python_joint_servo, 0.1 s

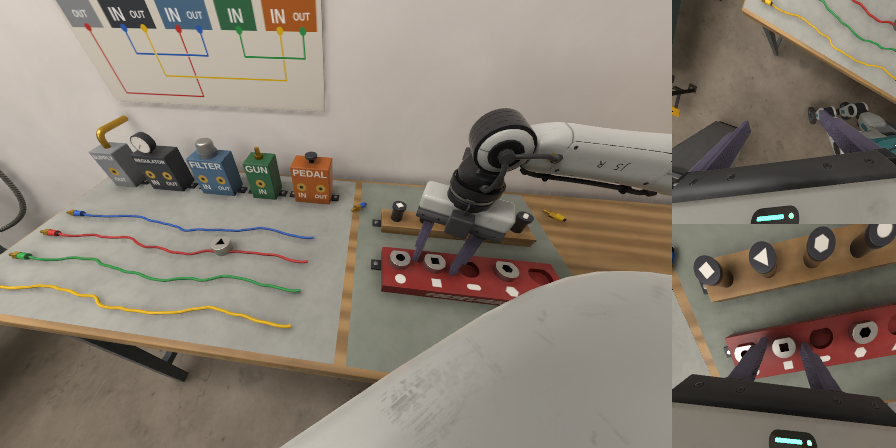R joints 94 90 -92 137 -89 91 103, 288 -346 41, 0 0 -100, -82 -57 0, 62. L joints -1 124 15 89 125 -102 7, 365 474 282, 0 0 -100, 0 -100 0, 128. Torso joints 367. Base. Head -28 46. Camera 141 -38 436, 61 -32 -72, -47 -88 0
right.servo_j([1.634, 1.574, -1.599, 2.397, -1.550, 1.595, 1.789])
right.gripper.move(0.062)
left.servo_j([-0.024, 2.166, 0.260, 1.549, 2.174, -1.774, 0.129])
left.gripper.move(0.128)
torso.move(0.367)
base.move(0.000, 0.000, 0.000)
head.move(-0.487, 0.808)

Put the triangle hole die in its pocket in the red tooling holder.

right.servo_j([1.653, 1.559, -1.573, 2.394, -1.516, 1.625, 1.793])
